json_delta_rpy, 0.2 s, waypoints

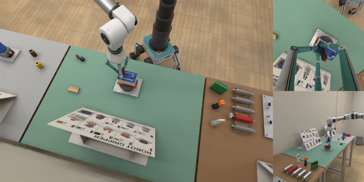R 412 -586 137, 1 2 -100, 68 73 2, 12, tips 0 -6 195, 15 4 198, -14 5 198. Base. Camera 809 -721 875, -33 20 -92, 47 88 2

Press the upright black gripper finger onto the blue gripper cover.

{"arm": {"position": {"x": -0.4, "y": 0.9, "z": 1.0}, "rotation": {"roll": 0.0, "pitch": 0.2, "yaw": 0.0}, "thumb": {"thumb_x": 0.0, "thumb_y": -0.5, "thumb_z": -0.4}, "index": {"index_x": 0.1, "index_y": -0.5, "index_z": -0.6}, "middle": {"middle_x": -0.3, "middle_y": -0.5, "middle_z": -0.6}}, "base": {"forward": 0.2, "left": 0.0, "turn_left": 0.0}}
